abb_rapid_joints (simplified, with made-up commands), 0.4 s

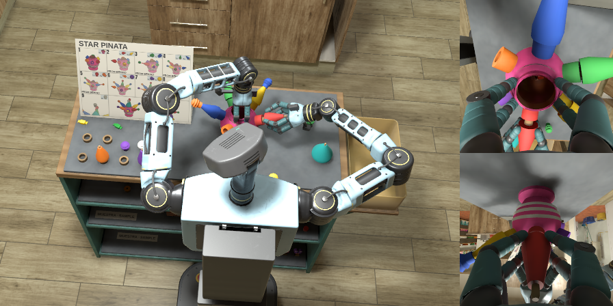R joints 97 64 -107 106 -29 42 14, 477 -98 1012, 9 88 -46, -99 10 0, 24, tips 19 -20 130, 19 20 130, -19 21 130, -19 -21 130. L joints 124 8 -119 79 -52 77 62, 488 7 1032, 0 0 -100, 100 8 0, 54, tips 19 35 130, 19 -35 131, -19 -36 131, -19 35 131. Torso joints 676. Base. Camera -635 45 2566, 53 -1 -85, 5 -100 4
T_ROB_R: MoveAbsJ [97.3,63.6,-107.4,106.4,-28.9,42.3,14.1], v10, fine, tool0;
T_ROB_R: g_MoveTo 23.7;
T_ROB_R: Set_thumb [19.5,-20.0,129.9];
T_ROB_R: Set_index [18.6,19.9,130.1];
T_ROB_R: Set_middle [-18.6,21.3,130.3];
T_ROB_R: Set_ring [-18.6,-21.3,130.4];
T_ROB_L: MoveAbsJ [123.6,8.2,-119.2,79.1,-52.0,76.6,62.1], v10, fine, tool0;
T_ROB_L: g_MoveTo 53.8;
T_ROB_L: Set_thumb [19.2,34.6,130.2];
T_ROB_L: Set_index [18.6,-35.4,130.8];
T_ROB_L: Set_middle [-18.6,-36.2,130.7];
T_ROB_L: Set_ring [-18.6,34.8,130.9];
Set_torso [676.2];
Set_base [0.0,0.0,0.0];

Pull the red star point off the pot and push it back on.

T_ROB_R: MoveAbsJ [96.8,62.0,-107.4,106.1,-29.0,40.9,14.3], v20, fine, tool0;
T_ROB_R: g_MoveTo 8.8;
T_ROB_R: Set_thumb [19.0,-10.4,127.0];
T_ROB_R: Set_index [18.6,4.1,124.3];
T_ROB_R: Set_middle [-18.6,3.4,123.5];
T_ROB_R: Set_ring [-18.6,-3.2,123.6];
T_ROB_L: MoveAbsJ [123.0,8.0,-119.6,79.2,-52.3,76.0,62.4], v10, fine, tool0;
T_ROB_L: g_MoveTo 39.1;
T_ROB_L: Set_thumb [18.7,21.8,128.2];
T_ROB_L: Set_index [18.6,-16.9,127.5];
T_ROB_L: Set_middle [-18.6,-14.9,127.0];
T_ROB_L: Set_ring [-18.6,14.1,127.0];
Set_base [0.0,-0.1,0.0];
